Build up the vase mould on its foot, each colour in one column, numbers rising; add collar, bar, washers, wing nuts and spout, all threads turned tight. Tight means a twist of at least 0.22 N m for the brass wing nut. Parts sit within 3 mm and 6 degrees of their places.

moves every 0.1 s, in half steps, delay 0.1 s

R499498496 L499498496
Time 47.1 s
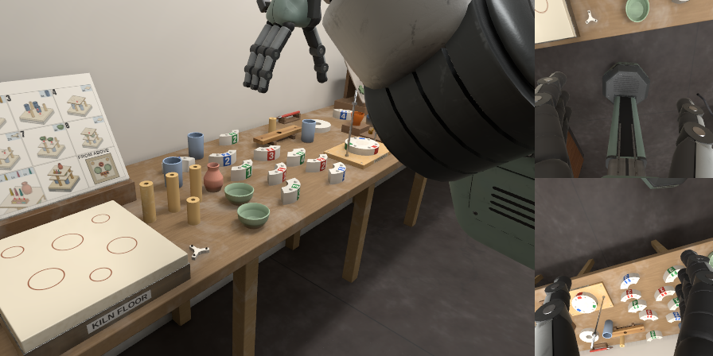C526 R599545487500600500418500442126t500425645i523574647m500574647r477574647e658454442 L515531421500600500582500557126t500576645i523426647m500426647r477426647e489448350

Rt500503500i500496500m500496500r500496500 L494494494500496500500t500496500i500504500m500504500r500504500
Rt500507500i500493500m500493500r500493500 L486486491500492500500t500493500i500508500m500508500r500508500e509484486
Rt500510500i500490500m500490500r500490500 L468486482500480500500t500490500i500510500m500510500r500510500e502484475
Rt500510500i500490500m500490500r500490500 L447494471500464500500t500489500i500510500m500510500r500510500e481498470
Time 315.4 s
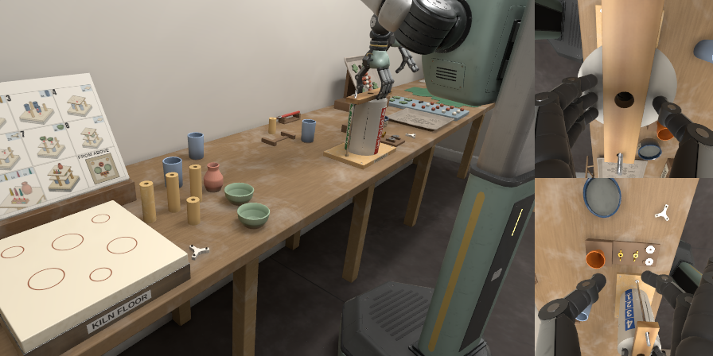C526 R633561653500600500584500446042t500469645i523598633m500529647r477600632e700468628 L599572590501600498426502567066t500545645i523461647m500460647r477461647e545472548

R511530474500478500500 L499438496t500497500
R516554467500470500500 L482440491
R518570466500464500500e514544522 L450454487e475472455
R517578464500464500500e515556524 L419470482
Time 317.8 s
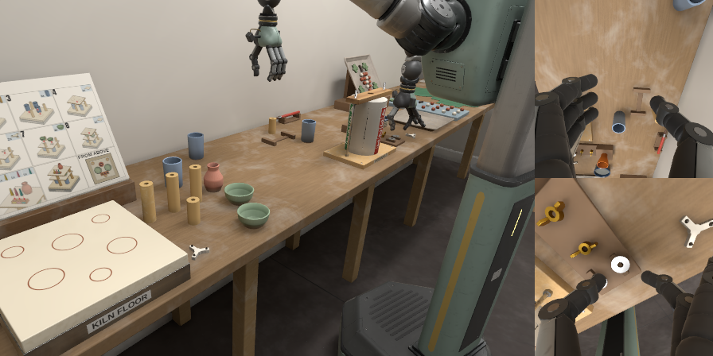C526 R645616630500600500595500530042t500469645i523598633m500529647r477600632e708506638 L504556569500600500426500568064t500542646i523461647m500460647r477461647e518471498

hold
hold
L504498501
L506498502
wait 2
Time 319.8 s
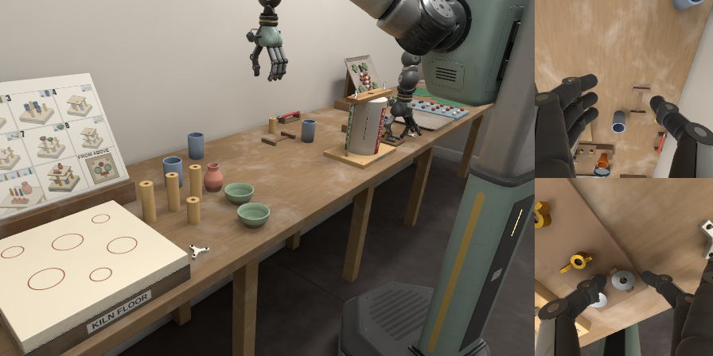C526 R644625631499600500595501530041t500470645i523598633m500529647r477600632e705511639 L504556570500600500426500568064t500542646i523461647m500460647r477461647e518471499

Rt500505500m500495500
Rt500506500m500495500
Rm500499500
Rt500506500
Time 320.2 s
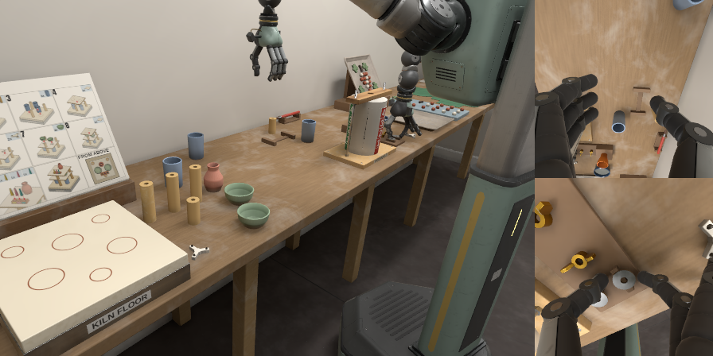C526 R643625630499600500595501531034t500472645i523598633m500524647r477599632e705511639 L504556570500600500426500568064t500542646i523461647m500460647r477461647e518471499

Rt500506499
Rt500506499
Rt500506500
hold
Rt500505500
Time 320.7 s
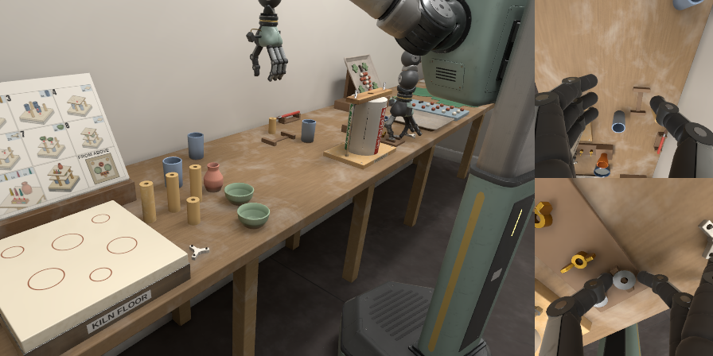C526 R643625630499600500595501531028t500478645i523598633m500524647r477599632e705511639 L504556570500600500426500568064t500542646i523461647m500460647r477461647e518471499

Rt500506500
Rt500506500
Rt500503500
Rt500504498m500493498r500503498
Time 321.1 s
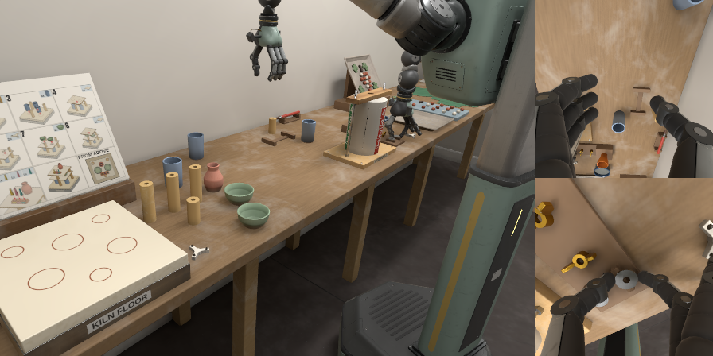C526 R643625630499600500595501531026t500481646i523598633m500525647r477599632e705511639 L504556570500600500426500568064t500542646i523461647m500460647r477461647e518471499

Rt500506497i500500499m500489497r500499500
Ri500497502r500496503
Ri500496503r500494505
Ri500498502r500494505
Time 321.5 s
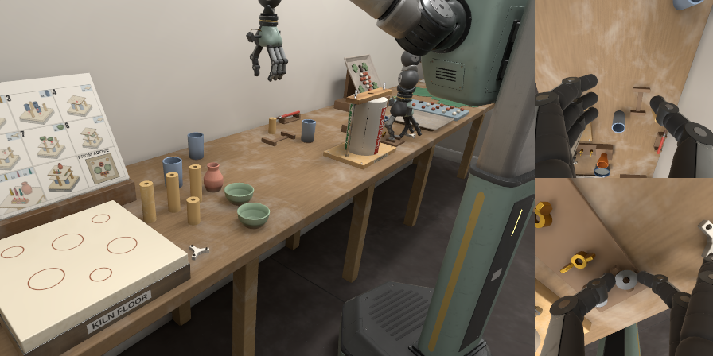C526 R644625631499600500595500531025t500481645i523594637m500524647r477597633e705511639 L504556570500600500426500568064t500542646i523461647m500460647r477461647e518471499

Rr500493505
R503498499i500501499r500496503
R503484499r500497502
R503462499i500498501m500493498r500497502
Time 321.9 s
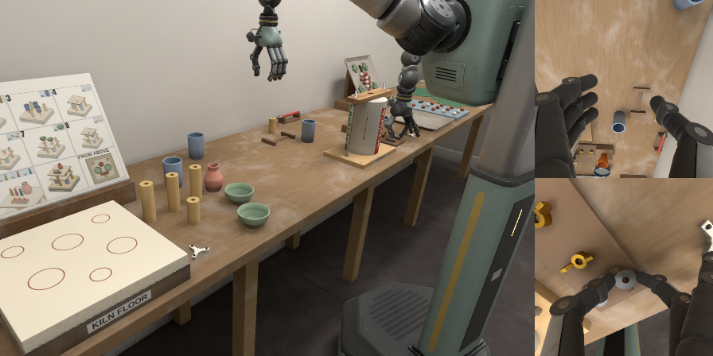C526 R644625630500600500595500531022t500481645i523592638m500521646r477591638e704511639 L504557570500600500426500568064t500542646i523461647m500460647r477461647e518471499

R503430499i500496502r500498501
R503404499i500496503r500498501
R501394498i500495503r500498501e520440492
R499390497r500497501e514438490
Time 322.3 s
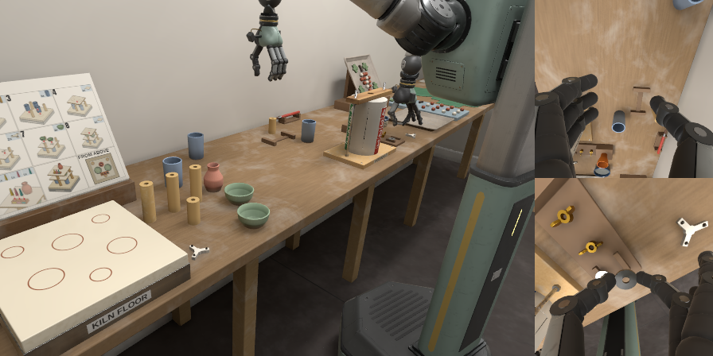C526 R644608631499600501595500530022t500482645i523589640m500521646r477588640e709504638 L504556570500600500426500568064t500542646i523461647m500460647r477461647e518471499

R498388495i500499500r500497502e510444489
R494392494i500499500r500497502e507432486
R486394485i500498501r500496502e493424483
R477396475i500497502r500499500e482418479
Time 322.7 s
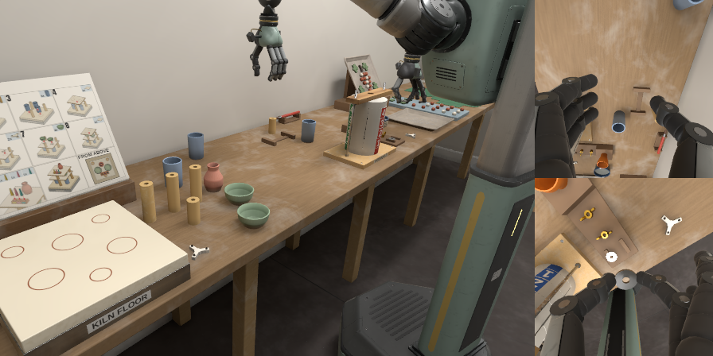C526 R643584630499600501595500530022t500482644i523585642m500521646r477585642e712490635 L504557570500600500426500568064t500542646i523461647m500460647r477461647e518471499

R464402464e466420477
R453412454498500499500r500499500e456420474
R441426443e440426472
R435444437i500501499e429446479
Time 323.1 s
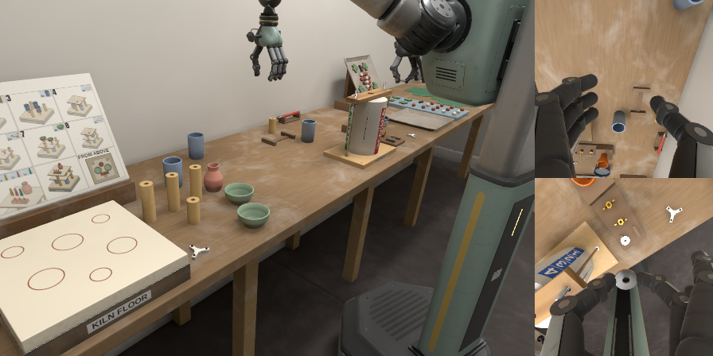C526 R636566623500600501595500530022t500482644i523583643m500521646r477583642e706472629 L504556570500600500426500568064t500542646i523461647m500460647r477461647e518471499

R428460428e419462484
R426476427e412476484
R425486425i500499500e409484483
R422492422e404490479 L503498499
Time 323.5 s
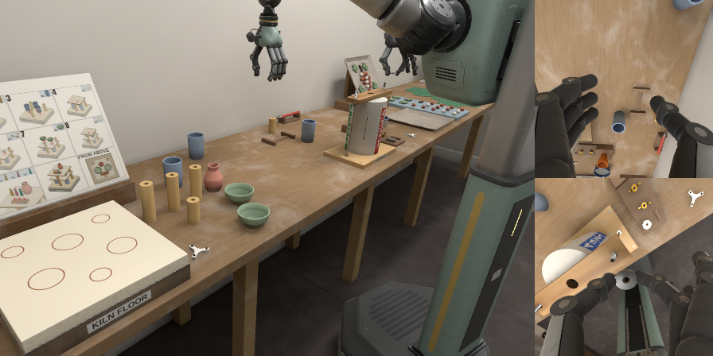C526 R620557608500600501595499530022t500482644i523584642m500521646r477582643e689462625 L504557570500600500426500568064t500542646i523461647m500460647r477461647e518471499

R422494422e403494474
R423496424e405496469
R423496422
R423496422
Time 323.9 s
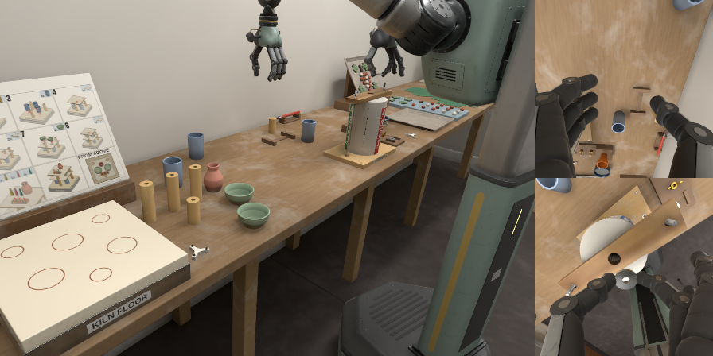C526 R600555589501600501595499530022t500482644i523582643m500521646r477582643e668460619 L504557570500600500426500568064t500542646i523461647m500460647r477461647e518471499

R426496427
R429496431
R447498445
R468498463
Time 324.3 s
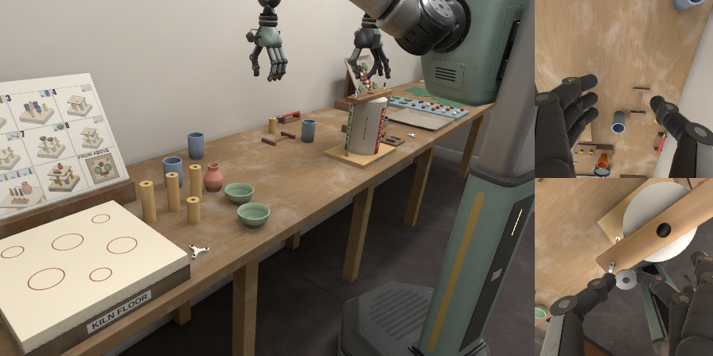C526 R584555573500600500595499530022t500482644i523582643m500521646r477582643e649460608 L504557570500600500426500568064t500542646i523461647m500460647r477461647e518471499

R486498485
hold
hold
hold
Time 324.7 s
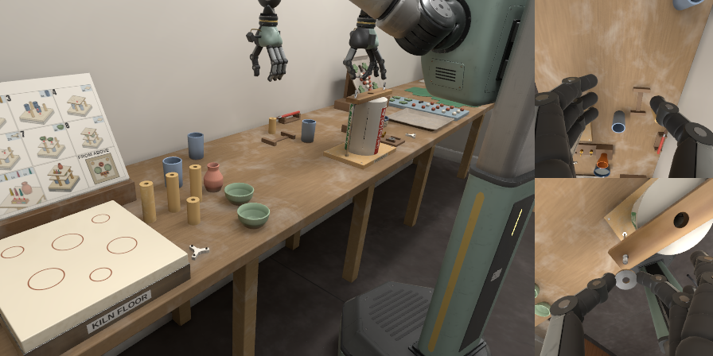C526 R581555570500600500595500530022t500482644i523582643m500521646r477582643e644461605 L504557570500600500426500568064t500542646i523461647m500460647r477461647e518470499

hold
hold
R504498499
R506498500
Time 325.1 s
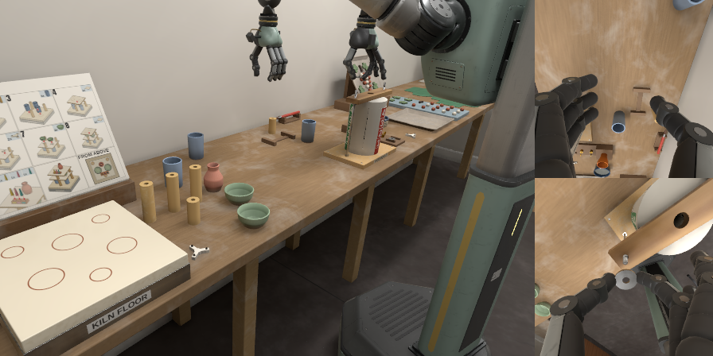C526 R581555570500600500595500530022t500482644i523582643m500521646r477582643e644461605 L504557570500600500426500568064t500542646i523461647m500460647r477461647e518471499

hold
hold
hold
R502508501
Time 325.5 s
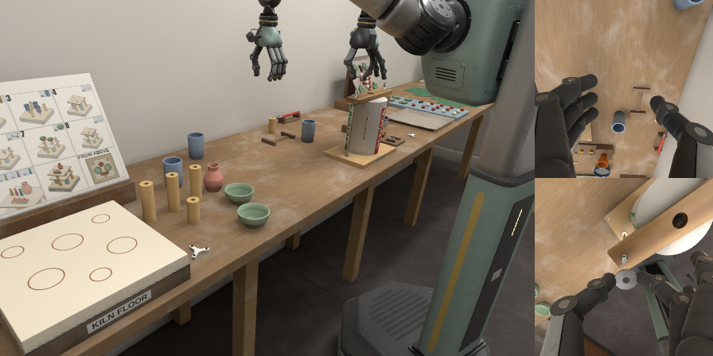C526 R581555570500600500595500530022t500482644i523582643m500521646r477582643e644461605 L504557570500600500426500568064t500542646i523461647m500460647r477461647e518471499

R502520501
R501532503
R499538502
R500534500
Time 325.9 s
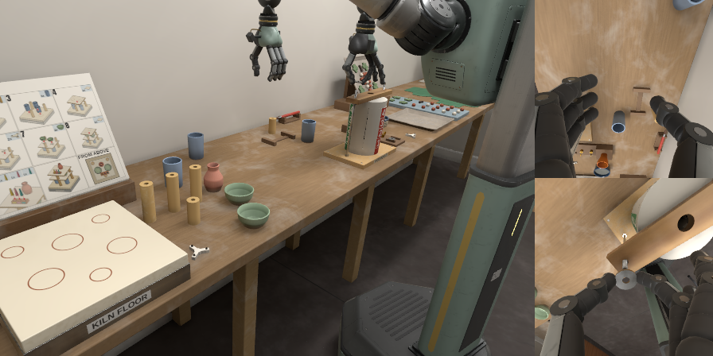C526 R580560571500600500595500530022t500482644i523582643m500521646r477582643e643463606 L504557570500600500426500568064t500542646i523461647m500460647r477461647e518471499

R502522501
R505516498
R506512494e494504498
R504508495e495500496
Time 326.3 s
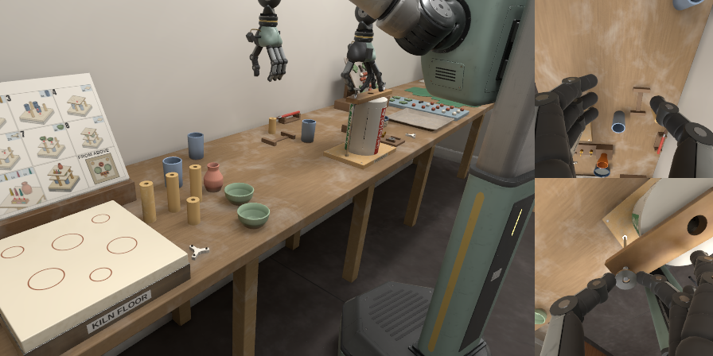C526 R580565571500600500595500530022t500482644i523582643m500521646r477582643e641467607 L504557570500600500426500568064t500542646i523461647m500460647r477461647e518471499

R503504497
hold
hold
hold
R504506499
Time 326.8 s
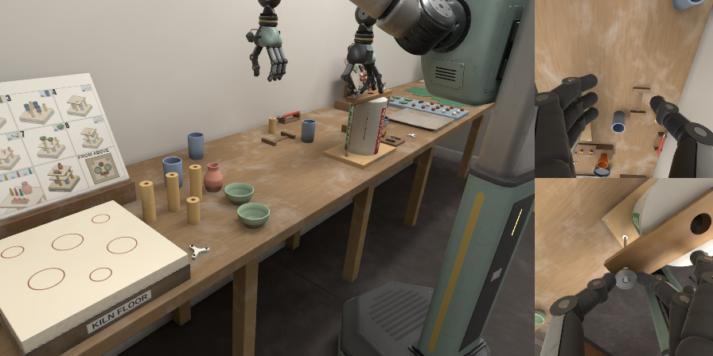C526 R580567570500600500595500530022t500482644i523582643m500522646r477582643e640466606 L504557570500600500426500568064t500542646i523461647m500460647r477461647e518470499

R504514499
R503518499
R503516499t500504499m500495499
Rt500501500m500498500
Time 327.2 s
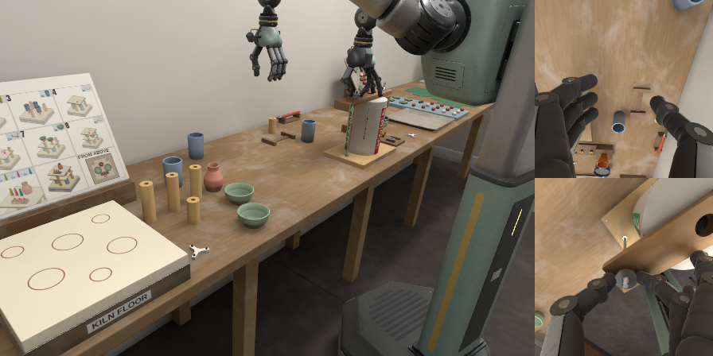C526 R580570571500600500595500530022t500482644i523582643m500522646r477582643e639468607 L504557570500600500426500568064t500542646i523461647m500460647r477461647e518470499

Rt500499500m500500501
Rm500501500
Rt500498500
Rm500502500
Rt500496500m500504500
Rt500491501i500507496m500507501r500507496
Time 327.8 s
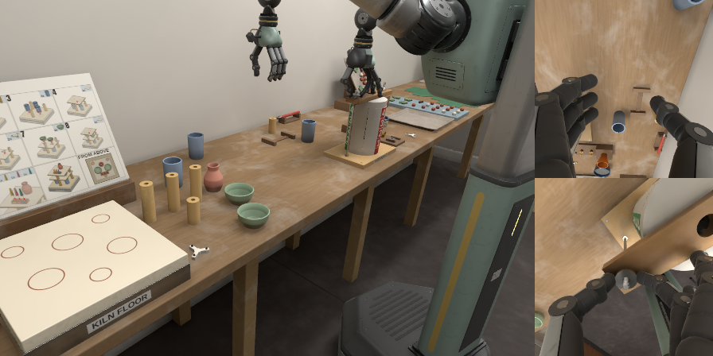C526 R580570571500600500595500530023t500481644i523582643m500522646r477582643e639468607 L504557570500600500426500568064t500542646i523461647m500460647r477461647e518470499

Rt500488501i500513492m500508501r500512493
Rt500488501i500516490m500508501r500513492
R503504499i500513491m500508502r500511493
Rt500499500i500508494m500508502r500509493
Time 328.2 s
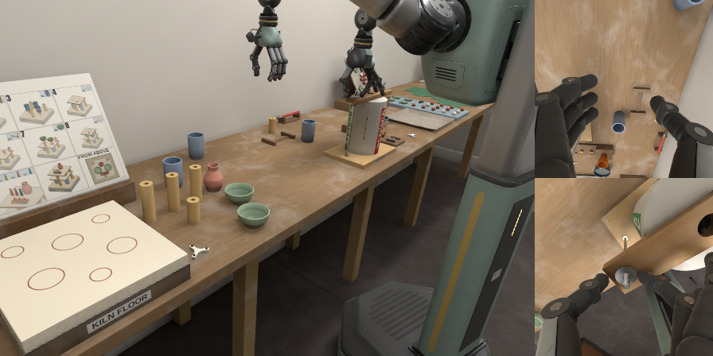C526 R580570570500600500595500530037t500471645i523596635m500526645r477593636e639468607 L504557570500600500426500568064t500542646i523461647m500460647r477461647e518470499

Rt500502500i500504496m500508502r500507494
Ri500503498m500508502
Rm500509502
R506500500t500498500m500513502
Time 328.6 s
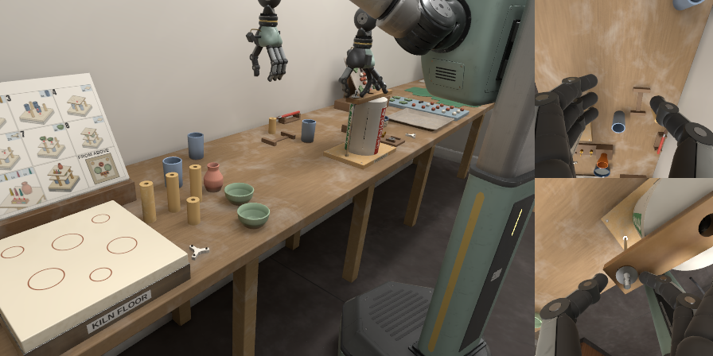C526 R580570570500600500595500530037t500471645i523602630m500526645r477601630e639468607 L504557570500600500426500568064t500542646i523461647m500460647r477461647e518470499

R506486500m500514502
R504470499m500512502r500501500
R503454499m500500501
R508448503500498500500m500493499
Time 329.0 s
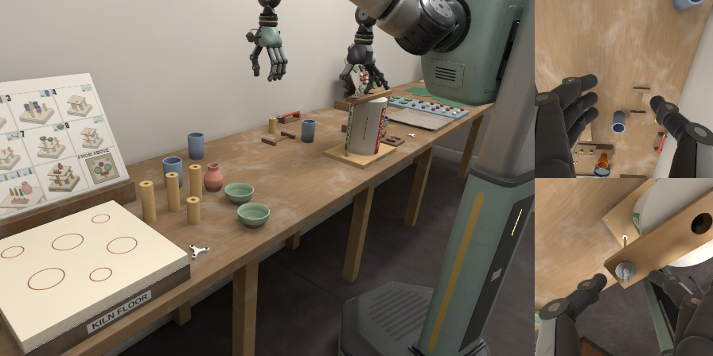C526 R580566570500600500595500530052t500470645i523602629m500539647r477603629e640467606 L504557570500600500426500568064t500542646i523461647m500460647r477461647e518470499

R522456516500490500500m500491499
R541470535500480500500m500493499
R561478555500472500500
R574482566500466500500
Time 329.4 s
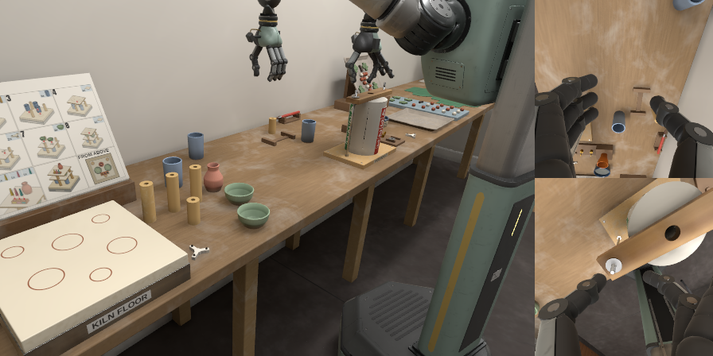C526 R586558576500600500592500540043t500469645i523602629m500531647r477603629e647461608 L504557569500600500426500568064t500542646i523461647m500460647r477461647e518470499

R578484568500464500500
R579486566500464500500e587484529
R577488565500464500500e589486523
R576488567500464500500
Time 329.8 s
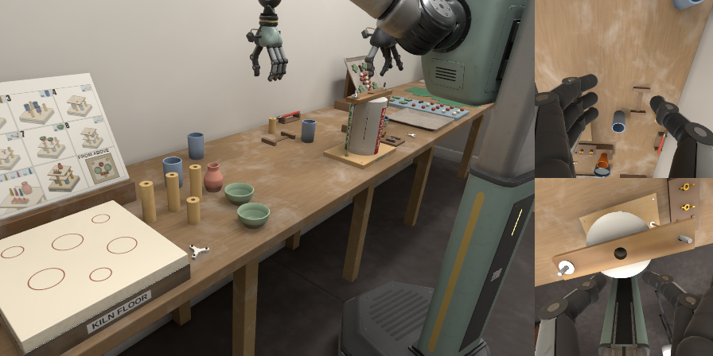C526 R603555591500600500577500563043t500469645i523602629m500530647r477603629e667458617 L504557570500600500426500568064t500542646i523461647m500460647r477461647e518471499

R577494570500464500500
R579504570503464499500
R577520570503464499500
R573534564500466500500
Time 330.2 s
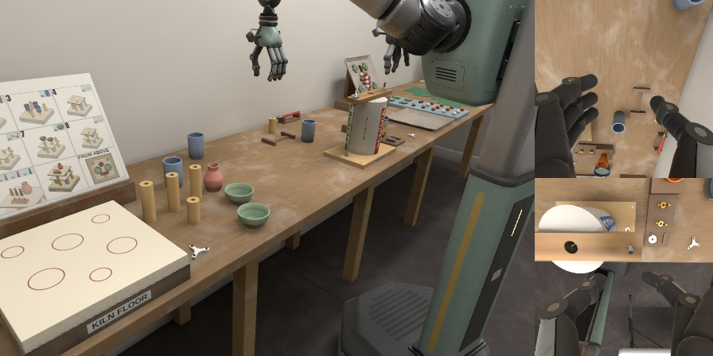C526 R619555606500600500557500582042t500469645i523602629m500530647r477603629e687458621 L504557570500600500426500568064t500542646i523461647m500460647r477461647e518471499

R567554557500470500500e554532521
R556570547503474499500e533534520
R542586536503480499500e514544526
R529596525500486500500e505564535
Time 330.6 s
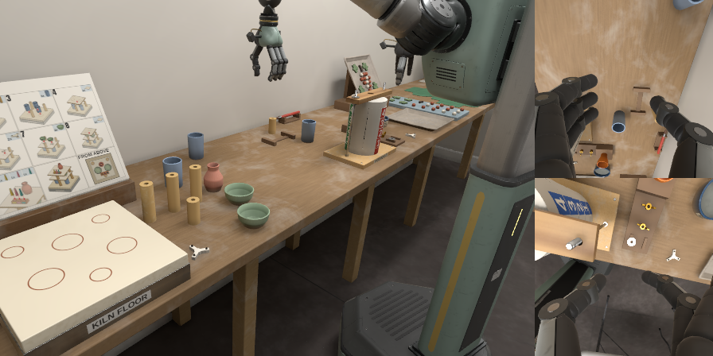C526 R632568618500600500538500592042t500469645i523602629m500530647r477603629e700464626 L504557570500600500426500568064t500542646i523461647m500460647r477461647e518471499

R520602515500492500500e494580540
R513602507502496501500e484578535
R506602502e481584531
R503606499e479590529
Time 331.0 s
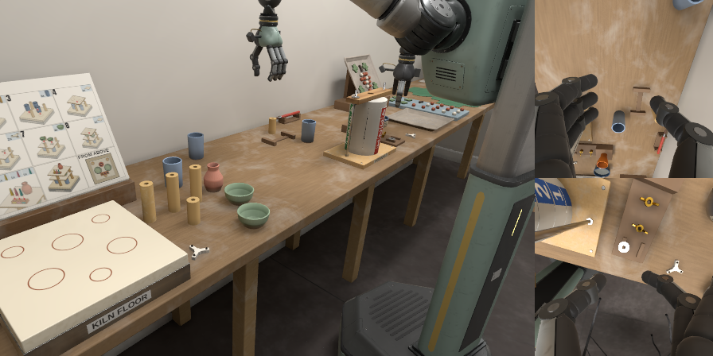C526 R636591622500600500532500595042t500469645i523602629m500530647r477603629e699479634 L504557570500600500426500568064t500542646i523461647m500460647r477461647e518471499

R501602498e486592523
R503596497e484582516
R503570499
R501542498
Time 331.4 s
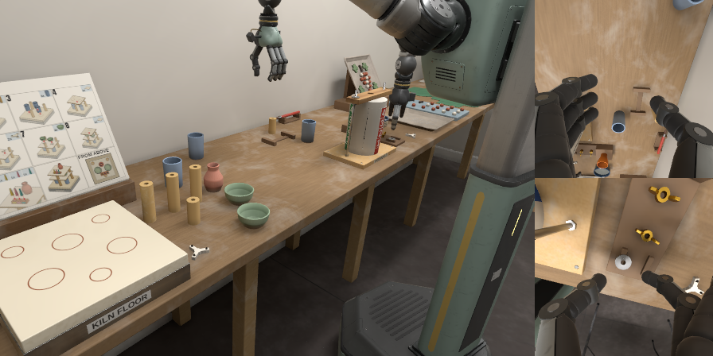C526 R636612622500600500532500595042t500469645i523602629m500530647r477603629e696499639 L504556570500600500426500568064t500542646i523461647m500460647r477461647e518471499

R503520499
hold
hold
hold
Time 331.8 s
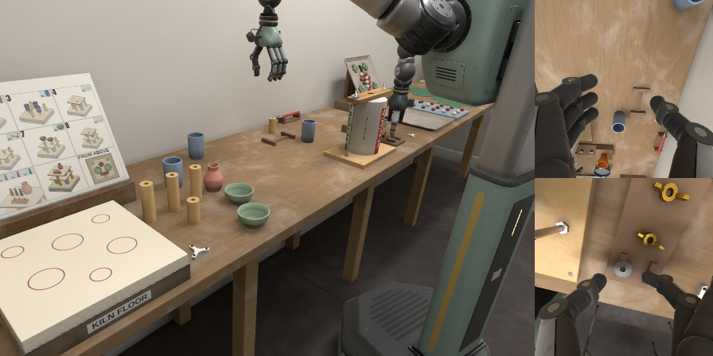C526 R636616622500600500532500595042t500469645i523602629m500530647r477603629e695503639 L504557570500600500426500568064t500542646i523461647m500460647r477461647e518471499

R505512498
R508526496
R508534494
R508534496
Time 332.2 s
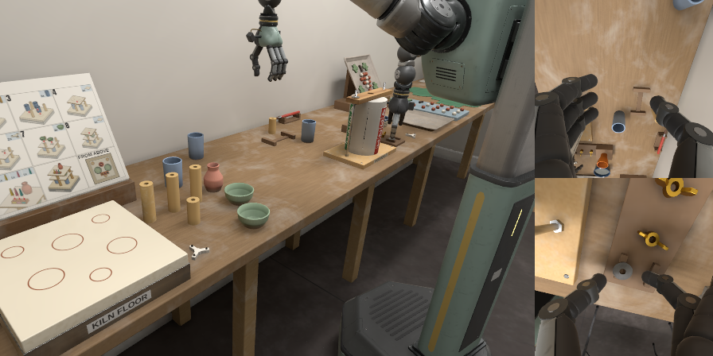C526 R637620621500600500532500595042t500469645i523602629m500530647r477603629e694505639 L504557570500600500426500568064t500542646i523461647m500460647r477461647e518471499

R505528498
R503516499
R501508498
hold
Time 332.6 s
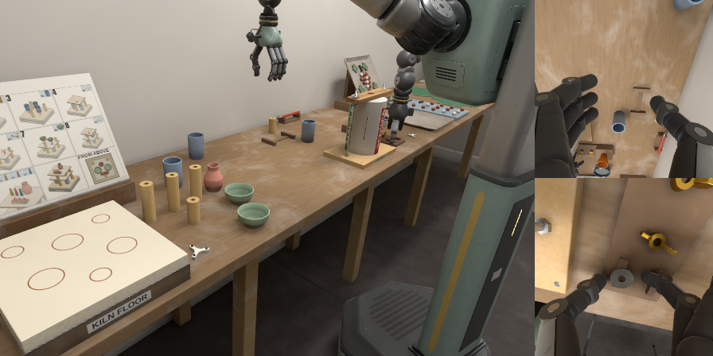C526 R637625621500600500532500595041t500469645i523602629m500528646r477603629e694508639 L504556570500600500426500568064t500542646i523461647m500460647r477461647e518471499

R503504499
hold
Rm500501501
R501500498
R499498497t500501500m500500501
Rt500505500m500497501
Rm500496500
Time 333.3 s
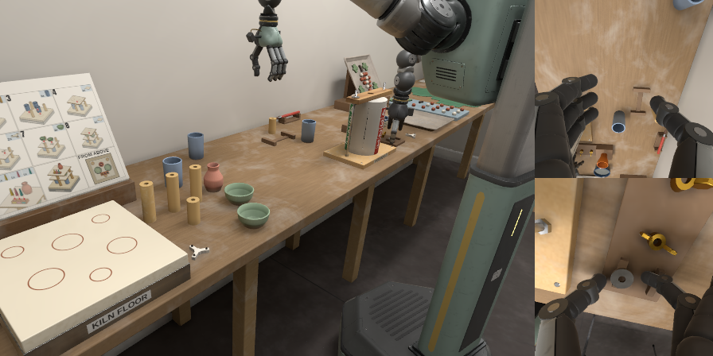C526 R637625621500600501533500595041t500470645i523602629m500528646r477603629e693508639 L504557570500600500426500568064t500542646i523461647m500460647r477461647e518471499

Rm500496500
Rt500499500m500495500
hold
Rm500496500
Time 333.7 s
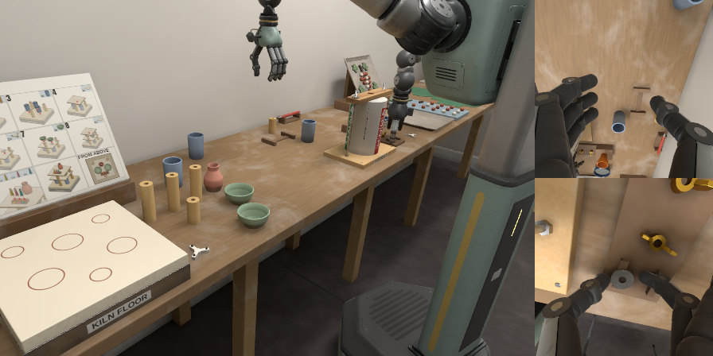C526 R637625621500600500532500595034t500474645i523602629m500525646r477603629e693508639 L504557570500600500426500568064t500542646i523461647m500460647r477461647e518471499

Rm500495500
hold
Rm500496500
Rm500496500
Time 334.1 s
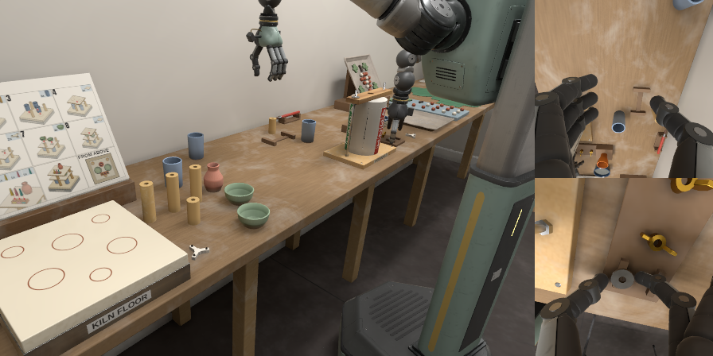C526 R637625621500600500532500595031t500472645i523602629m500521646r477603629e693508640 L504557570500600500426500568064t500542646i523461647m500460647r477461647e518471499

Rm500496500
Rm500496500
Rm500496500
Rm500496500
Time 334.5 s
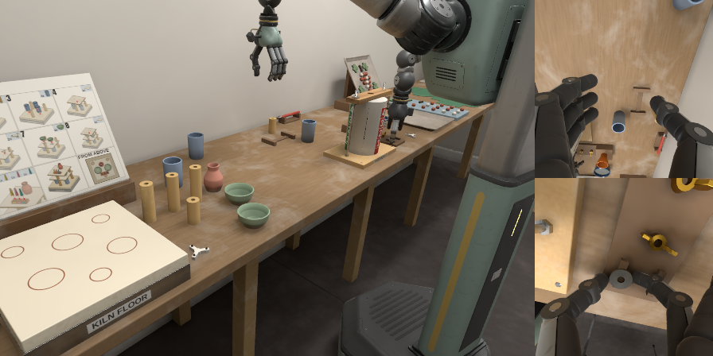C526 R637625621500600500532500595028t500472645i523602629m500517646r477603629e693508639 L504557570500600500426500568064t500542646i523461647m500460647r477461647e518471499

Rm500496500
Rm500496500
Rm500496500
Rm500495500
Rt500502500m500497499
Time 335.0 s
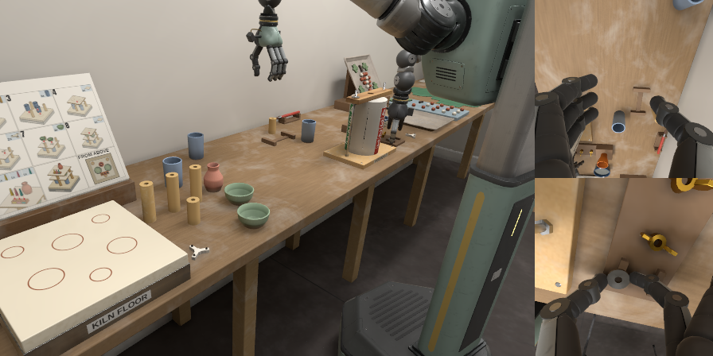C526 R637625621500600500532500595025t500471645i523602629m500513647r477603629e693508639 L504557570500600500426500568064t500542646i523461647m500460647r477461647e518471499

Rt500506499i500496504m500493497r500497503
Ri500494505r500494505
Rt500507499i500494505r500494505
Ri500494505r500494505
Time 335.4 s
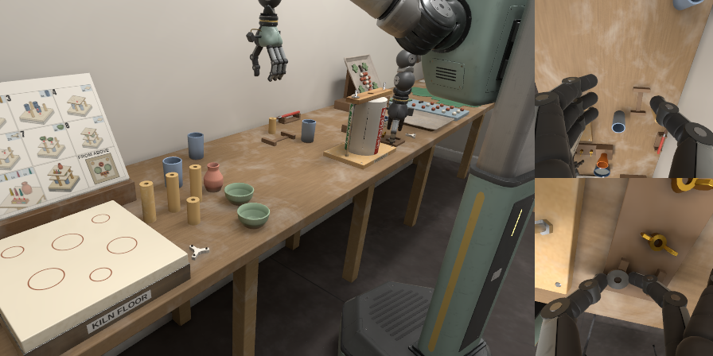C526 R637625621500600500532500595022t500472645i523599632m500512646r477600631e693508639 L504557570500600500426500568064t500542646i523461647m500460647r477461647e518471499

Ri500494505m500493498r500494505
Ri500494505r500494505
Ri500497502r500496503
R502498501
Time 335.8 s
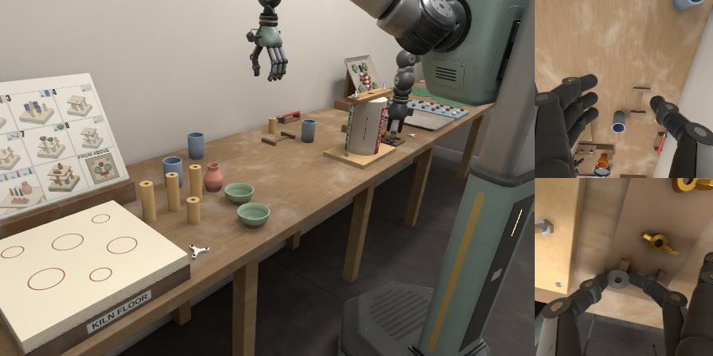C526 R637625621500600500532500595022t500473645i523593638m500512646r477593637e693508639 L504557570500600500426500568064t500542646i523461647m500460647r477461647e518471499

R502486501i500499500m500493497
R501466498i500498501
R501438498t500505499i500496502
R501414498i500495503
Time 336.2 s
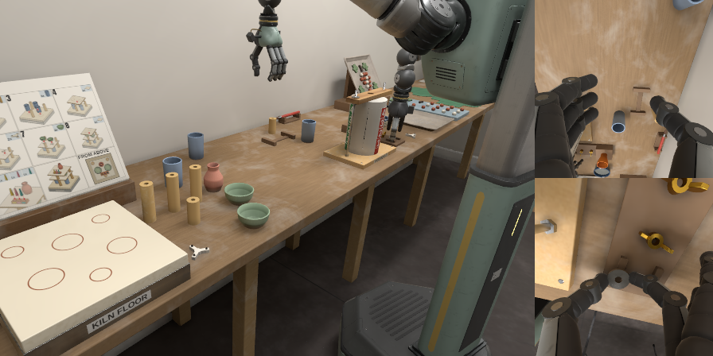C526 R637623621500600500532500595022t500473645i523590639m500512647r477591638e694506639 L504557570500600500426500568064t500542646i523461647m500460647r477461647e518471499

R503400499e518438491
R501396498i500495502e517436489
R501398498e522438486
R501398498
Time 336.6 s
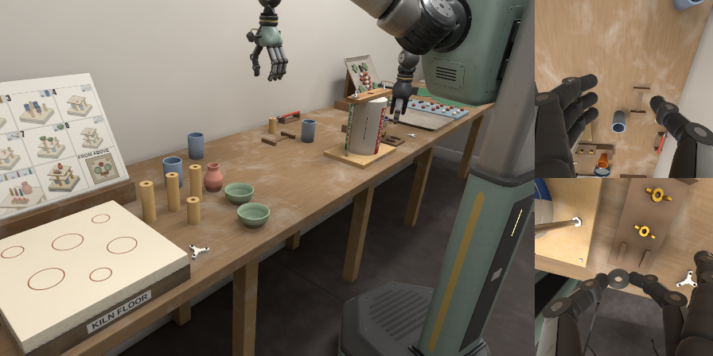C526 R637601621499600500533500595022t500473645i523585642m500512646r477591638e699494638 L504556570500600500426500568064t500542646i523461647m500460647r477461647e518470499

R500400500
R494398498
R488400492e501442479
R481400489e489424471
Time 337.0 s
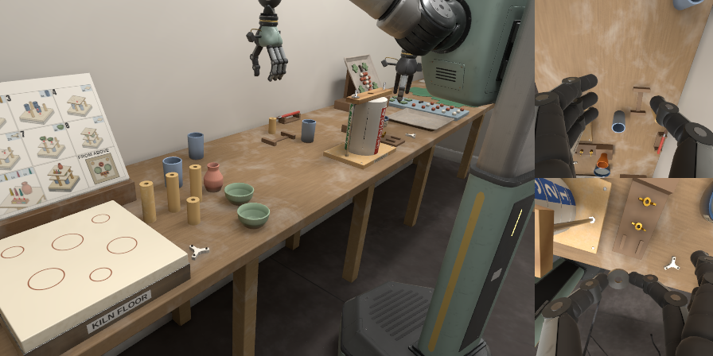C526 R636579621499600500533500594022t500473645i523582642m500512646r477591638e704482634 L504556570500600500426500568064t500542646i523461647m500460647r477461647e518471499

R468408482e475428470
R454416475e460444475
R437442469e438462483
R428468464
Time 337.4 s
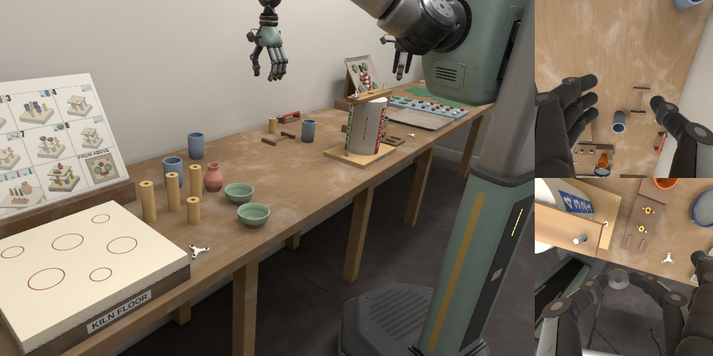C526 R629559617500600501533500594022t500473645i523582642m500512646r477591638e700467628 L504556570500600500426500568064t500542646i523461647m500460647r477461647e518471499

R442490471
R464500481
R484502490
hold
